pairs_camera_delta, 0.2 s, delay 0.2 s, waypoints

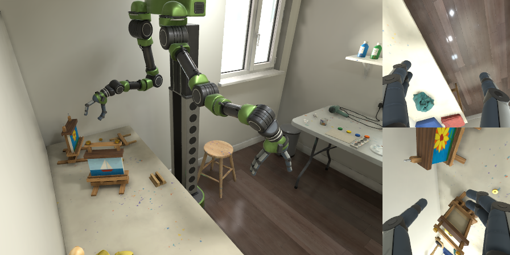R -612 -75 1464, -36 93 -3, 63 27 73, 74, tips 0 -46 146, 12 46 146, -12 45 147. L 315 164 922, 1 90 45, 100 -4 7, 126, tips 0 75 145, 12 -74 147, -12 -74 147. Base. Camera 955, 1 -88 -47

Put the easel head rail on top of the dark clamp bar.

R: position x=-1 y=+0 z=+1 rotation rx=-0.1 ry=+0.0 rz=-0.1 grip=+1 thumb thumb_x=+0 thumb_y=+0 thumb_z=+0 index index_x=+0 index_y=+0 index_z=+0 middle middle_x=+0 middle_y=+0 middle_z=+0 | L: position x=-3 y=-3 z=+0 rotation rx=-0.1 ry=+0.1 rz=-0.2 | base forward=+2 left=-24 turn_left=-14.4
